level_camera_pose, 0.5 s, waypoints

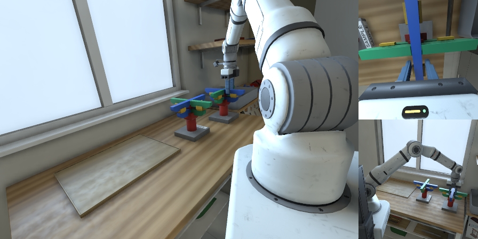R 259 200 919, -1 100 1, 69 0 73, 33. Base. Camera 371, -4 35 94, 99 11 0
R565550480499600501569500573033 B500500500

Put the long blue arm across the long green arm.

R565537477499600501569500573073
